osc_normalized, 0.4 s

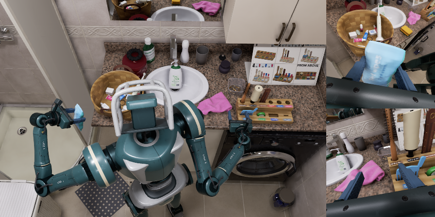R 61 -556 997, 83 -50 -23, -52 -85 -1, 80. L 397 200 1131, 14 -77 -62, -98 -18 0, 61. Base. Camera -460 182 2327, 48 -25 -84, -49 -87 -2

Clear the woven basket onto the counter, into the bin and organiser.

[0.563, 0.116, 0.066, 0.055, 0.139, 0.185, -0.45, 0.000, 0.000, 0.000, 0.000, 0.000, 0.000, -0.07, 0.000, 0.000, 0.000]
